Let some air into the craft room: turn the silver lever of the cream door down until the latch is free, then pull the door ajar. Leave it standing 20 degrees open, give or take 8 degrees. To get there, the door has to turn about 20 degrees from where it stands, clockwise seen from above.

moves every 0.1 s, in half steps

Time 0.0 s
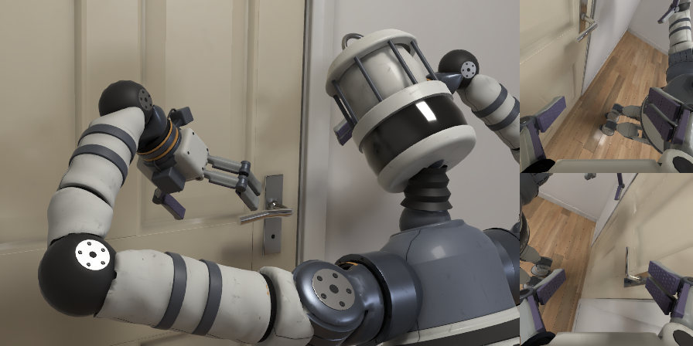C510 R547556611429566474436457564120e636565635 L489568560550567554585470458120e457571475

L500500500500500500489
R504500503 L504496512501502506500
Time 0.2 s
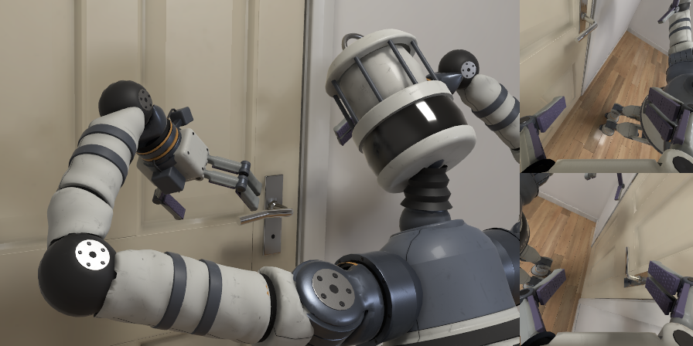C510 R547556611429566474436457564120e636565635 L489568560550567554586470458120e457571475

R509500504 L511490528504506516468e492482532
R521500509 L520484551507512526500e487470561
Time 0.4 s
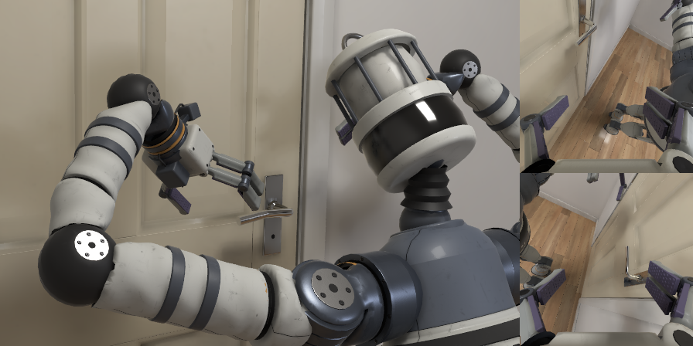C510 R548556612429566474436457564120e637565635 L490567563548569554586475456114e456569478

R531500515 L526482570509516534460e489456583
R542500519 L529480580510518540475
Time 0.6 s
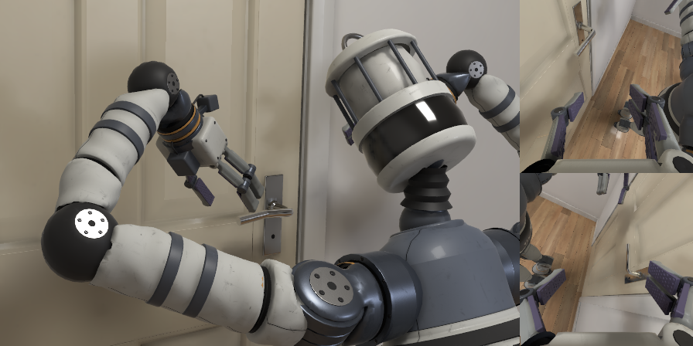C510 R552556614429566474437456564120e639566634 L493565572541574553585490449070e455565487

R548500522 L531480583511520542474
R553502524 L529484584512520544500
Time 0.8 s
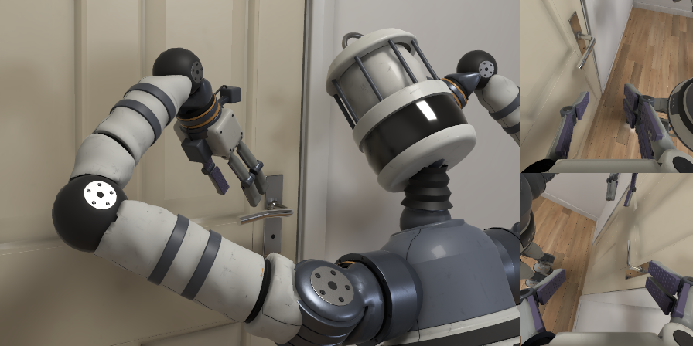C510 R557556616429566474437456564120e643568633 L496563580534578553581504442048e456558496

R557500526 L528488587512518544489
R557500526 L528494587512518544500
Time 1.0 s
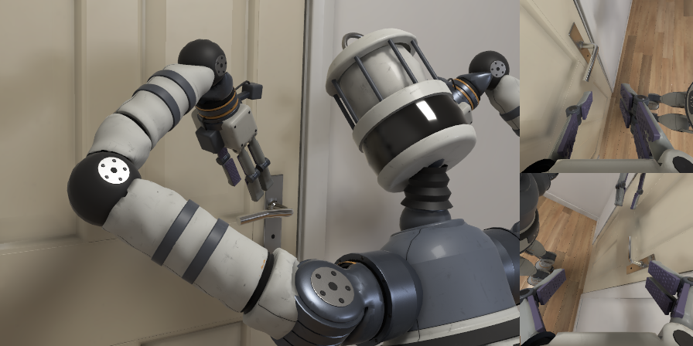C510 R562556618429565474437456564120e646570631 L498562587527580553577515438046e458553505

R553500524 L528502587514520543500
R548500522 L522512576513518538500
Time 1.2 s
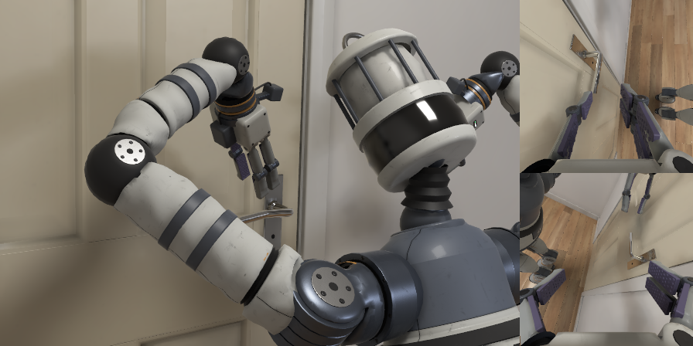C510 R569556621429565474437456564120e650572630 L502563598517582555567531433046e461548513

R544500519 L516522564511514533500
R533500514 L508524545509510525500
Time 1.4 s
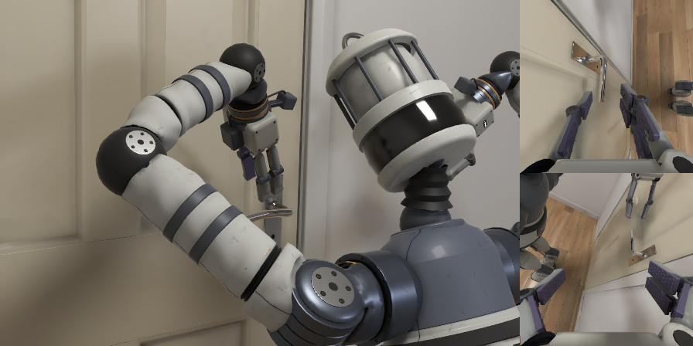C510 R573556623429565474437456564120e652573629 L504565604511582557560540431046e464546518

R521500509 L503520528507506517500
R512500505 L500514513506504511500
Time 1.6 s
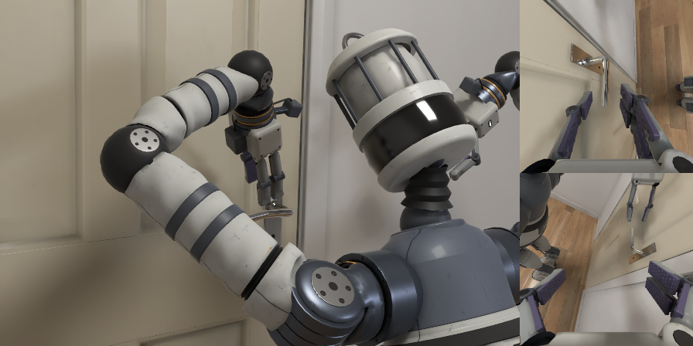C510 R575556624429566474437456564120e653574628 L504567606508581558556544430046e465546521

hold
hold
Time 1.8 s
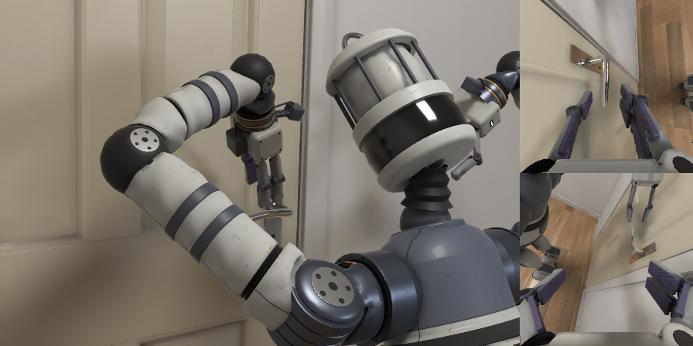C510 R576556624429566474437457564120e653574628 L504568607507581559555546430046e465546521

hold
hold
L499504503500500500494
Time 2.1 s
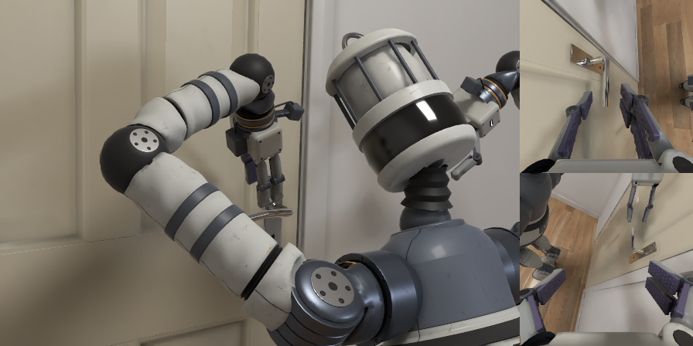C510 R576556624429566474437457564120e653574628 L504567607507581559555546430046e465546521

L499522516
L501544531
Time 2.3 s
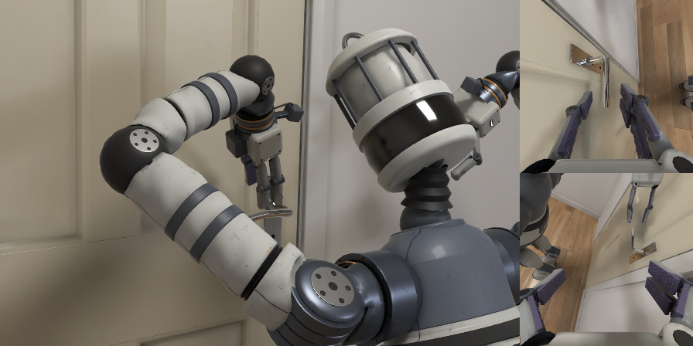C510 R576556624429566474436457564120e653574628 L504569608507581559555546430046e464547521

L500560543
L502562546500500500500
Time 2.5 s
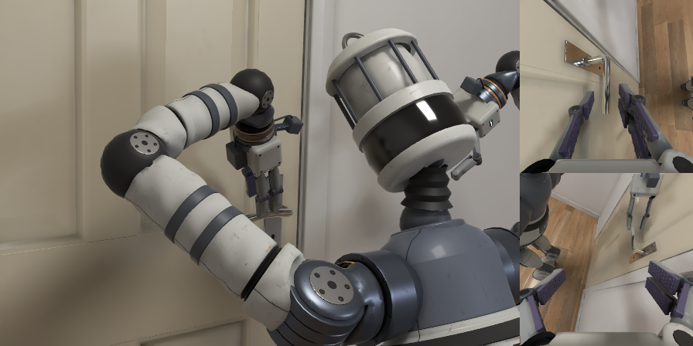C510 R575556624429566474436457564120e653574628 L504575612507581559555546430040e464549525

L502552538
L503538528
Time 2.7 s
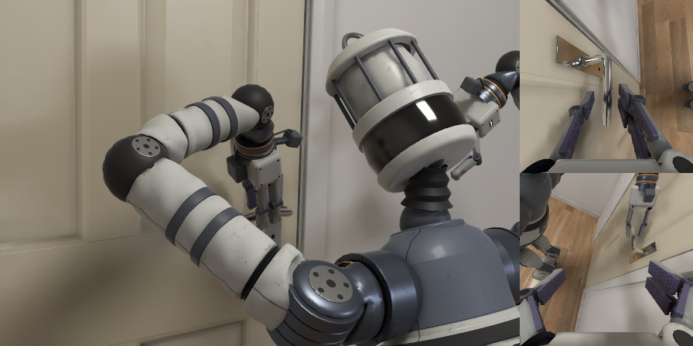C510 R575556624429566474436457564120e653574628 L504580616507581558555545430040e464550528

L502524517
L503516510500500500460
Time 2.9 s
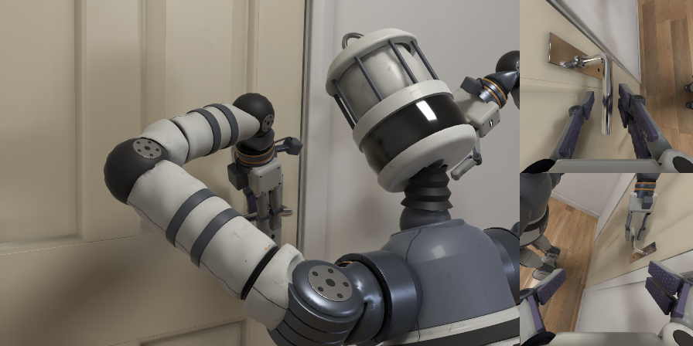C510 R575556624429566474436457564120e653574628 L505584618507581558555545430040e464551529

L500508504
L499504503
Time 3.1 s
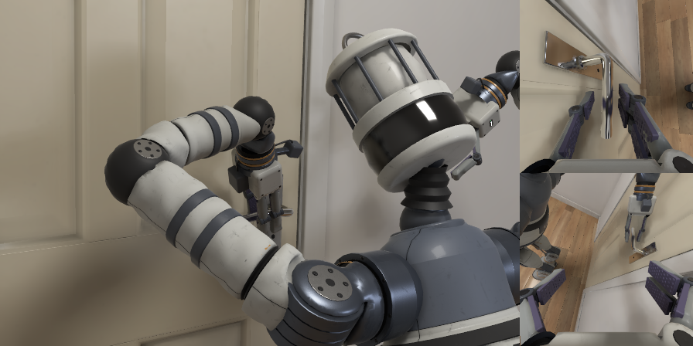C510 R575556624429566474436457564120e653574628 L505585619507581558555545430039e464552530

hold
hold
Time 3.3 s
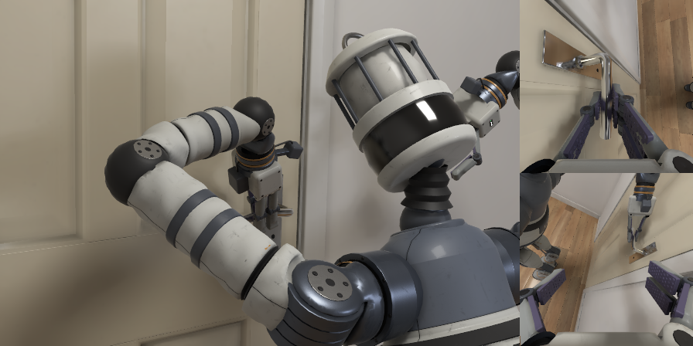C510 R576556624429566474436457564120e653574628 L505585619508581558555545430015e464552530

L499498503
hold
hold
